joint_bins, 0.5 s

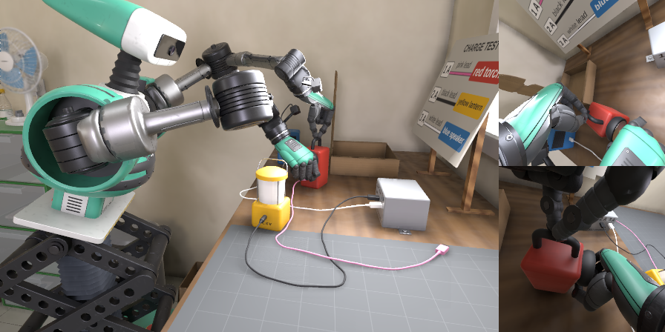R joints 123 3 -105 88 -109 92 -37, 573 73 30, 19 21 -96, 61 -79 -5, 1, tips 22 34 108, 19 56 107, 7 45 62, -10 43 56, -22 42 50. L joints 141 27 -109 95 78 -90 79, 613 116 156, -4 21 -98, -94 -34 -4, 0, tips 12 -42 123, 16 -53 125, 6 -44 67, -10 -41 59, -21 -41 54. Torso joints 104. Base. Camera 363 -823 351, 5 95 -29, 100 -6 -1

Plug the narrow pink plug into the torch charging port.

136 145 124 158 131 128 141 0 125 123 135 126 133 136 128 129 127 128 129 127 128 129 127 128 128 128 128 128 128 128 0 128 133 130 127 124 129 128 128 128 128 127 129 128 128 128 128 128 128 128
